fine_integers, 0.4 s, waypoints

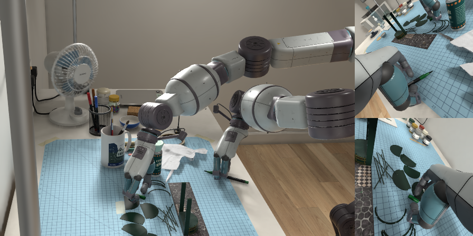R 982 66 754, 0 0 -100, 61 79 -1, 11, tips 24 36 133, 26 81 135, 8 54 93. L 693 -28 757, -1 1 -100, -54 -84 0, 11, tips 24 -36 133, 26 -81 135, 8 -54 93. Camera 1136 1190 1555, -20 -88 -42, -98 18 8
98155,6578,75440,-10163,-29692,84,1122,2424,3588,13335,2606,8056,13488,837,5445,9345,69282,-2819,75660,-30096,8884,192,1121,2430,-3572,13337,2605,-8068,13488,825,-5399,9304

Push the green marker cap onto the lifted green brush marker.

98107,6619,74711,-10304,-29658,20,1132,2430,3578,13336,2593,8024,13505,835,5516,9290,69278,-2818,74706,-30094,8886,131,1137,2437,-3579,13337,2591,-8035,13505,821,-5388,9303
